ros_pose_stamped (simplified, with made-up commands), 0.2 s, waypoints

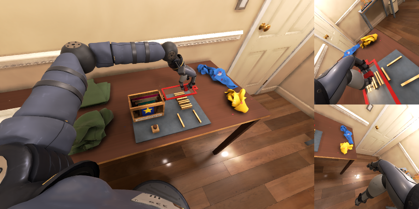R 386 -487 380, 0 0 -100, 100 0 0, 96, tips 15 -12 123, 21 106 124, 4 106 125, -13 107 122, -28 104 102. L 613 52 153, 1 0 -100, -58 82 0, 13, tips 15 -33 124, 24 -61 125, 6 -61 125, -10 -43 56, -22 -42 50. Base. Head 21 49. Camera 123 27 556, 61 23 -76, 35 -93 0
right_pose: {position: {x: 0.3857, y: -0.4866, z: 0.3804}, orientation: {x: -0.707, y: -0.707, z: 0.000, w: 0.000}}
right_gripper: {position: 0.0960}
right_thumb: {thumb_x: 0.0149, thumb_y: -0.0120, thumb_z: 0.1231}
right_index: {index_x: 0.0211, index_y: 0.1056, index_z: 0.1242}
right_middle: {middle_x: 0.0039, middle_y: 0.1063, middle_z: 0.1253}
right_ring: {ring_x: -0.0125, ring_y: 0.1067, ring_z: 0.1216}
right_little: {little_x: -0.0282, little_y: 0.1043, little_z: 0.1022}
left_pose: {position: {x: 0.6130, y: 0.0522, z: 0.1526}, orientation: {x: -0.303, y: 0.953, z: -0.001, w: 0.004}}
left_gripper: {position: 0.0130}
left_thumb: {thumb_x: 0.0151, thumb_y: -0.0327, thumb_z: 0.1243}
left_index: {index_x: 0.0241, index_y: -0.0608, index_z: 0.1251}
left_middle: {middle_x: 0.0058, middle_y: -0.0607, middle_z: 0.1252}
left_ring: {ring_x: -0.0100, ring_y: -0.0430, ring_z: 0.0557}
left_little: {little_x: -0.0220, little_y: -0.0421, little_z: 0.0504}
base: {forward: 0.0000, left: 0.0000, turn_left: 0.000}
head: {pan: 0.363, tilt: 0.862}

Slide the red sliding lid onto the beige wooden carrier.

right_pose: {position: {x: 0.3855, y: -0.4866, z: 0.3805}, orientation: {x: -0.707, y: -0.707, z: 0.000, w: 0.000}}
left_pose: {position: {x: 0.6103, y: 0.0559, z: 0.1468}, orientation: {x: -0.302, y: 0.953, z: -0.001, w: 0.010}}
left_gripper: {position: 0.0000}
left_thumb: {thumb_x: 0.0172, thumb_y: -0.0497, thumb_z: 0.1183}
left_index: {index_x: 0.0227, index_y: -0.0526, index_z: 0.1224}
left_middle: {middle_x: 0.0055, middle_y: -0.0526, middle_z: 0.1220}
left_ring: {ring_x: -0.0101, ring_y: -0.0433, ring_z: 0.0556}
left_little: {little_x: -0.0216, little_y: -0.0421, little_z: 0.0503}
